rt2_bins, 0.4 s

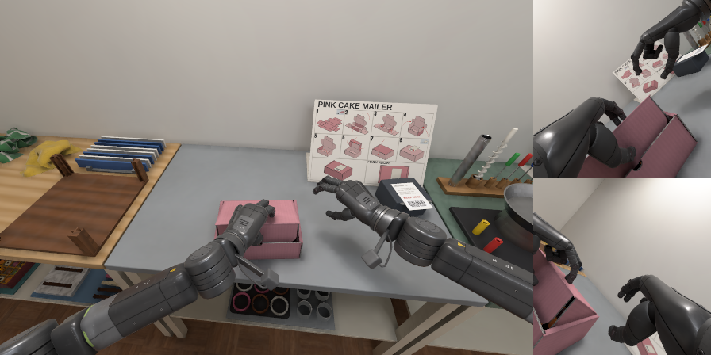R 509 -178 926, 59 39 -71, 59 40 71, 52, tips 15 13 125, 24 80 126, 6 80 126, -10 40 66, -21 39 60. L 475 -19 881, 50 -24 -83, -75 37 -55, 48, tips 16 -15 125, 24 -79 125, 6 -77 125, -10 -40 61, -21 -39 55. Base. Head -3 39. Camera 99 -6 1381, 75 -4 -66, -5 -100 0

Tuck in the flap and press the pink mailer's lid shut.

0 128 128 128 128 128 128 118 128 128 128 128 128 128 128 128 128 128 128 128 128 128 128 128 128 128 128 128 128 128 128 130 128 128 127 128 128 127 128 128 128 129 128 127 128 128 128 128 128 128
